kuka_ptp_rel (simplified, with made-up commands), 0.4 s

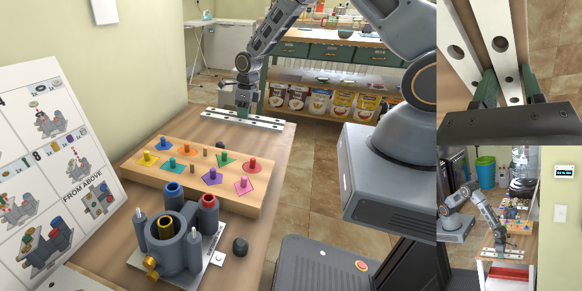R joints 25 45 99 0 36 -25, 492 -197 15, 0 0 -100, 0 -100 0, 39. Torso joints 511. Base. Camera 302 573 380, 30 -79 -54, -93 -36 2

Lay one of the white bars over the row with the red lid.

PTP_REL {A1 0.01, A2 -0.03, A3 0.06, A4 0.00, A5 -0.04, A6 0.00}
GRIP(1.2)
